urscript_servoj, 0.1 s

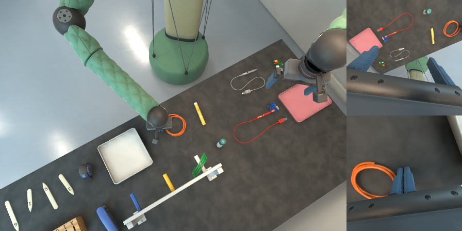R joints 77 14 -99 72 -99 74 -135, 869 60 812, 0 0 -100, 27 -96 0, 3. L joints 111 64 -99 99 100 -98 35, 762 468 1243, 0 0 -100, 0 -100 0, 110. Torso joints 745. Camera 1116 176 1896, -29 -6 -96, -19 98 0
servoj([1.3457, 0.2491, -1.7354, 1.2597, -1.7238, 1.2916, -2.3601]) # right
rq_move(247) # right
servoj([1.9293, 1.1247, -1.7234, 1.7304, 1.7429, -1.7100, 0.6064]) # left
rq_move(0) # left
set_torso([0.745])

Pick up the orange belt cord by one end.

servoj([1.3600, 0.2543, -1.7299, 1.2753, -1.7166, 1.3051, -2.3534]) # right
rq_move(254) # right
servoj([1.9296, 1.1254, -1.7233, 1.7312, 1.7428, -1.7102, 0.6066]) # left
